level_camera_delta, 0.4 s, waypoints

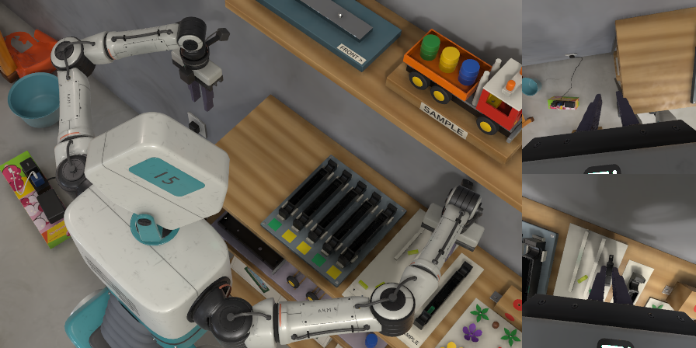R 399 1715 771, 0 100 0, 86 0 -51, 15. L -185 1602 1151, 0 100 0, 74 0 -68, 35. Base. Camera 1734, -2 86 50, 100 2 0

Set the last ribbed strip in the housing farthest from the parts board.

R481485476500500500486 L500500500500500500500 B500500500
